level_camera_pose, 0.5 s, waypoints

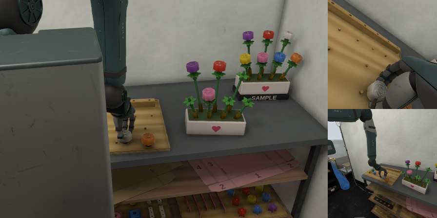R -113 629 894, 0 100 0, 27 0 96, 35, tips 15 21 125, 24 70 126, 6 71 125. Base. Camera 669, 1 51 86, 100 -2 0
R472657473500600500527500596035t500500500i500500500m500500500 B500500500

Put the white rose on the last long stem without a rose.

R472653473500600500527500596019t502517496i499492498m500493497
